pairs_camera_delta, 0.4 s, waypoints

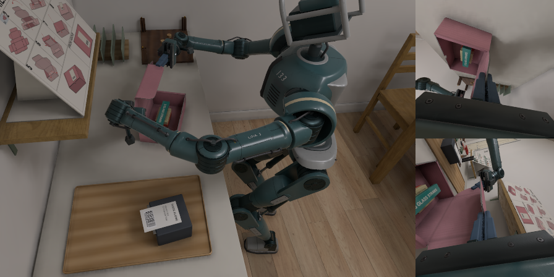R -195 -294 1239, -34 67 -66, 10 -67 -74, 2. L -262 -78 1101, -2 0 100, -100 -4 -2, 3. Base. Camera 953, 6 -67 -74

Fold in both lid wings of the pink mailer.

R: position x=-8 y=+15 z=+18 rotation rx=+3.0 ry=-22.8 rz=+20.6 grip=+1 | L: position x=+0 y=+1 z=+0 rotation rx=+0.0 ry=+0.2 rz=-0.5 grip=+1 | base forward=+0 left=+0 turn_left=+0.0
